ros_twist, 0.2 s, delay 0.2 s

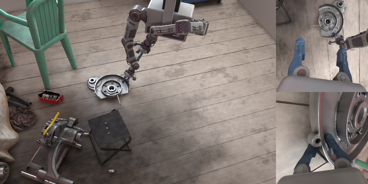R 125 -273 29, 51 -37 -78, 63 -46 63, 11. L 220 -153 470, 18 -44 -88, -97 -25 -7, 72. Base. Camera 1514 124 1759, -60 -12 -79, -27 96 6

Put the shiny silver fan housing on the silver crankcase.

right_twist: {linear: {x: 0.000, y: 0.000, z: 0.000}, angular: {x: 0.00, y: 0.00, z: 0.00}}
right_gripper: {position: 0.000}
left_twist: {linear: {x: 0.000, y: 0.000, z: 0.000}, angular: {x: 0.00, y: 0.00, z: 0.00}}
left_gripper: {position: 0.072}
cmd_vel: {linear: {x: 0.000, y: 0.000}, angular: {z: 0.00}}
